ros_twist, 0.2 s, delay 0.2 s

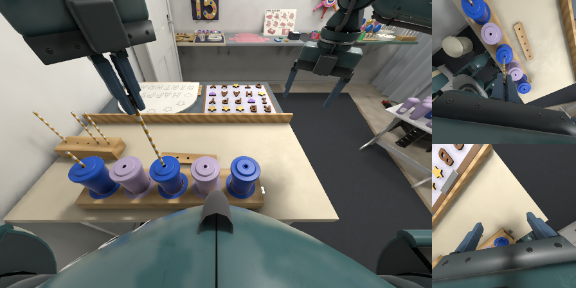R 470 -248 1084, 1 1 -100, -50 -87 -1, 94. L 300 128 1174, 0 -2 -100, 71 -70 1, 6. Base. Head 0 48. Camera 108 0 1295, 67 0 -74, 0 -100 0

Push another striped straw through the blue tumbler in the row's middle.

right_twist: {linear: {x: 0.000, y: 0.000, z: 0.000}, angular: {x: 0.00, y: 0.00, z: 0.00}}
right_gripper: {position: 0.094}
left_twist: {linear: {x: 0.011, y: 0.008, z: -0.075}, angular: {x: -0.01, y: 0.03, z: 0.00}}
left_gripper: {position: 0.007}
cmd_vel: {linear: {x: 0.000, y: 0.000}, angular: {z: 0.00}}
head: {pan: 0.00, tilt: 0.00}
